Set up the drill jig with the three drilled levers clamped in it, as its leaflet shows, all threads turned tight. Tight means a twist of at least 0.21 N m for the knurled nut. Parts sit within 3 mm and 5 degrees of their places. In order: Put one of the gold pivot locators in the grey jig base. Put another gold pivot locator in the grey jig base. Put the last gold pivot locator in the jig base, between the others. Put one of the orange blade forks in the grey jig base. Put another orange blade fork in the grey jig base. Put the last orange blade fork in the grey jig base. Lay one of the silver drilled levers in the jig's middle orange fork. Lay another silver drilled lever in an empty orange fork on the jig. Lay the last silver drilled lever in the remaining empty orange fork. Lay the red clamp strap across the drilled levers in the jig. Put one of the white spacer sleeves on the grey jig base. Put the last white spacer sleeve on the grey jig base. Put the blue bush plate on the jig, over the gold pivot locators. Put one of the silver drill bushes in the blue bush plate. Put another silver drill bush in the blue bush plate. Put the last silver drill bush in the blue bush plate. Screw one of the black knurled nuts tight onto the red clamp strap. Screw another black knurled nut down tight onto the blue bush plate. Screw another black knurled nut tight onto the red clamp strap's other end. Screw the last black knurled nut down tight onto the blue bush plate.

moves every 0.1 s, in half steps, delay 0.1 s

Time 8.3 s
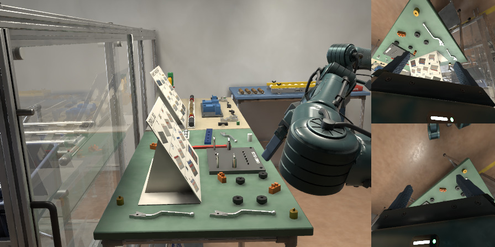C514 R607573490500600500446500416110e670529529 L556571448465582545421500439110e542541356

B510479512
B511477514
B512475516
B513473517
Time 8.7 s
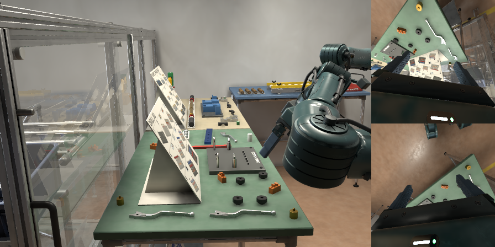C514 R604573498500600500450500414110e666529538 L556571454464582544423500436110e545541361

B514471518
B514469519
B515467520
B516465521
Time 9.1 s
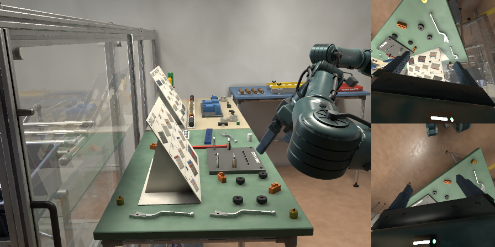C514 R601573509501600500454500411110e660529552 L555571462461582542427500432110e549541368

B518464522
B518463523
B518462524
B518461524
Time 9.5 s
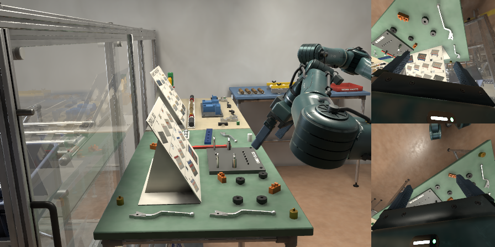C514 R595573523501600500461500408110e650529572 L552571473458582539432500427110e554541380

B519460525
B520460525
B520459525
B520459525
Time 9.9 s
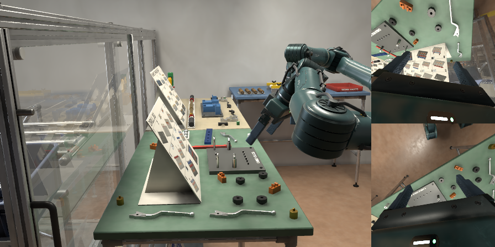C514 R589573535501600500467500406110e642529585 L549571482456582536437500422110e557541388

B520459525
B520459526
B519459525
B519460525
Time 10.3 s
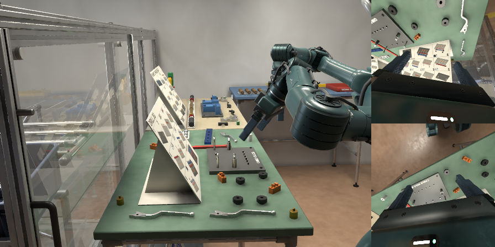C514 R581573548501600500474500403110e630529603 L545571493453582533443500418110e560541400

B519461524
B519462524
B518462523
B517463523
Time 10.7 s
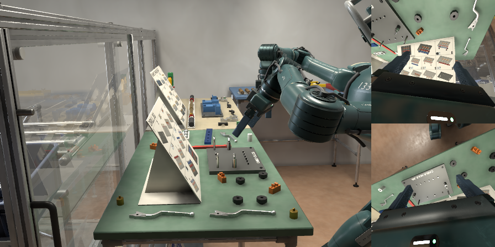C514 R572573560501600500481500402110e618529618 L541571502451582529449500414110e562541411

B516465522
B516467521
B515468519
B515470518
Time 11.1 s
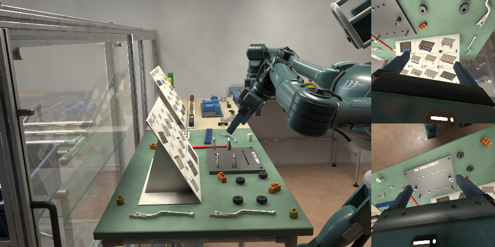C514 R564573571501600500487500401110e605529631 L537571511449582526454500411110e563541421

B514472518
B512474517
B511476515
B510478513
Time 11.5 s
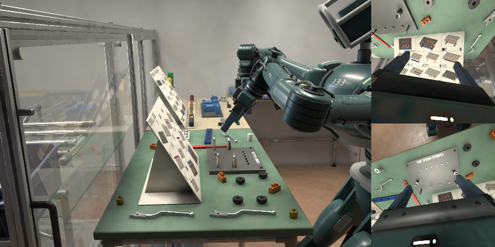C514 R557573578501600500492500400110e595529642 L532571517448582524459500409110e563541429

B509480512
B508483510
B507486509
B505489507
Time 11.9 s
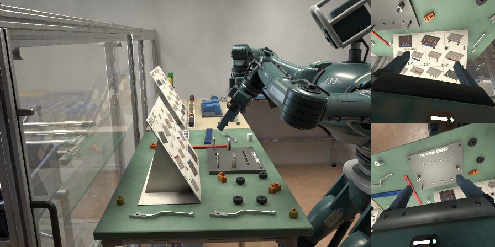C514 R552573584501600500496500400110e587529648 L530571522447582522462500407110e564541435

B504491506
B503493504
hold
hold
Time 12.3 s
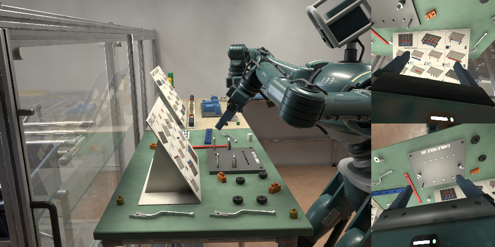C514 R550573586501600500497500400110e583529651 L528571523447582521464500407110e564541438

hold
hold
hold
hold
B507501500
